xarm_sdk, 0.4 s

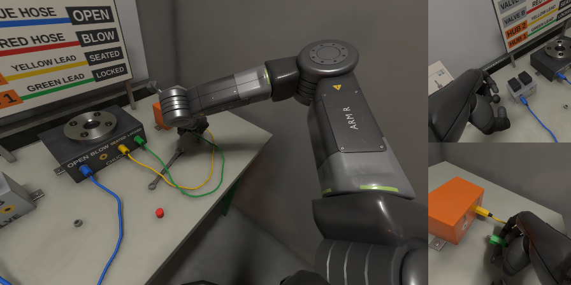R 570 -244 30, 29 10 -95, 32 -95 0, 4, tips 19 33 106, 18 59 108, 6 45 62, -10 43 55, -22 42 50. L 408 302 237, 6 -31 -95, -99 -17 -1, 17, tips 17 -25 106, 17 -70 108, 7 -43 74, -10 -40 66, -22 -39 60. Base. Head -33 36. Camera 159 -47 432, 56 -44 -70, -54 -84 10
right.set_servo_cartesian([570.0, -244.0, 30.0, 179.8, -17.9, 18.9])
right.set_gripper_position(32)
right.move_thumb(18.6, 33.1, 106.3)
right.move_index(18.4, 58.9, 107.8)
right.move_middle(6.2, 44.7, 62.5)
right.move_ring(-9.7, 43.4, 55.4)
right.move_little(-22.2, 42.0, 50.4)
left.set_servo_cartesian([407.8, 301.8, 237.0, -179.7, -18.4, -80.2])
left.set_gripper_position(150)
left.move_thumb(16.9, -24.6, 106.0)
left.move_index(17.2, -70.0, 107.5)
left.move_middle(6.6, -43.2, 73.9)
left.move_ring(-9.7, -40.4, 66.2)
left.move_little(-21.5, -39.4, 59.5)
base.move(0.0, 0.0, 0.0)
head.move(-33.0, 35.9)

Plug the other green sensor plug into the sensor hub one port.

right.set_servo_cartesian([585.8, -239.0, 29.7, 180.0, -18.1, 18.9])
right.set_gripper_position(0)
right.move_thumb(19.0, 39.2, 102.7)
right.move_index(19.7, 51.7, 104.8)
right.move_middle(6.2, 44.7, 62.4)
right.move_ring(-9.8, 43.7, 55.3)
right.move_little(-21.8, 41.8, 50.7)
left.set_servo_cartesian([407.4, 301.8, 237.1, -179.7, -18.4, -80.2])
left.set_gripper_position(154)
left.move_thumb(16.4, -24.8, 105.8)
left.move_index(16.8, -70.0, 106.9)
left.move_middle(6.6, -43.2, 74.0)
left.move_ring(-9.8, -39.7, 65.5)
left.move_little(-21.4, -39.4, 59.6)
base.move(0.0, -0.2, 0.0)
head.move(-32.9, 35.9)
